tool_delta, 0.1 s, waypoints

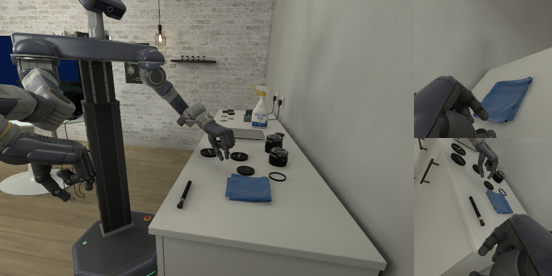R -248 227 342, 14 98 11, 76 -17 63, 13, tips 15 27 124, 15 67 126, 7 44 74, -10 40 66, -22 39 60. L 69 286 662, 29 87 -41, -51 50 70, 7, tips 15 -31 124, 15 -62 125, 6 -44 74, -10 -40 66, -21 -39 59. Camera 346, 1 31 95, 100 -3 0

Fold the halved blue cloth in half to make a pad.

R500499501500501501499t500500500i500500500m500500500r500500500l501500499 L506493504494503508523t500519500i500481500m500500500r500499500l500500500
